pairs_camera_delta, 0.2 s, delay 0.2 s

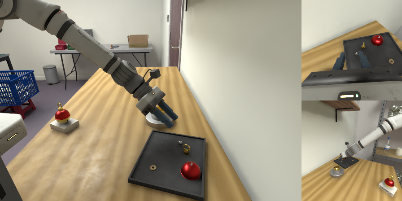R 70 66 590, 71 70 -1, -41 40 -82, 40. Camera 1272, -1 -90 -43

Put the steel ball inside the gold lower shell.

position x=+13 y=+33 z=-14 rotation rx=+0.0 ry=+2.1 rz=+0.9 grip=-12
